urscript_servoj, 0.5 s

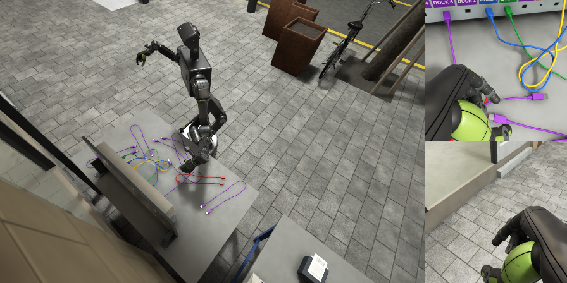R joints -13 38 43 122 53 -78 48, 400 -450 184, 41 45 -80, 74 -67 0, 18, tips 15 24 124, 15 70 125, 6 44 74, -10 40 66, -21 39 60. L joints 7 43 64 72 51 -109 -1, 292 616 109, 8 -66 -75, -80 -49 35, 20, tips 15 -23 124, 15 -71 126, 6 -44 74, -10 -40 66, -22 -39 59. Torso joints 459. Base. Camera 404 1249 1310, -25 -51 -82, -94 34 8
servoj([-0.2215, 0.6692, 0.7433, 2.1366, 0.9269, -1.3578, 0.8316]) # right
rq_move(207) # right
set_thumb([0.015, 0.024, 0.124]) # right
set_index([0.015, 0.070, 0.125]) # right
set_middle([0.006, 0.044, 0.074]) # right
set_ring([-0.010, 0.040, 0.066]) # right
set_little([-0.021, 0.039, 0.060]) # right
servoj([0.1202, 0.7524, 1.1130, 1.2643, 0.8859, -1.8978, -0.0171]) # left
rq_move(203) # left
set_thumb([0.015, -0.023, 0.124]) # left
set_index([0.015, -0.071, 0.126]) # left
set_middle([0.006, -0.044, 0.074]) # left
set_ring([-0.010, -0.040, 0.066]) # left
set_little([-0.022, -0.039, 0.059]) # left
set_torso([0.459])
set_base([0.000, 0.000, 0.0000])

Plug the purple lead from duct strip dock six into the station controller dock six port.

servoj([-0.2209, 0.6701, 0.7442, 2.1372, 0.9281, -1.3590, 0.8324]) # right
set_thumb([0.014, 0.023, 0.124]) # right
servoj([0.0645, 0.5891, 1.0309, 1.3349, 1.0673, -1.6487, -0.2760]) # left
rq_move(202) # left
set_middle([0.006, -0.044, 0.075]) # left
set_little([-0.021, -0.039, 0.060]) # left
set_base([0.000, 0.000, 0.0001])
